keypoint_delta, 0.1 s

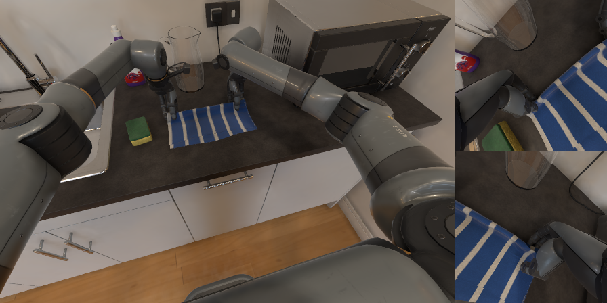R 30 488 588, 9 91 -42, -20 42 88, 39, tips 18 21 123, 26 76 125, 6 76 126, -15 70 121. L -189 491 537, 9 90 -43, 19 -44 -88, 0, tips 16 -39 124, 24 -51 125, 6 -50 126, -13 -48 121. Camera 516, 0 80 61, 100 0 0

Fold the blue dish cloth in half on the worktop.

R500501502499502504501499496t499500500i500497499m500497498r500502499 L500501501500500500500500500t507457475i498526486m500515492r500500500
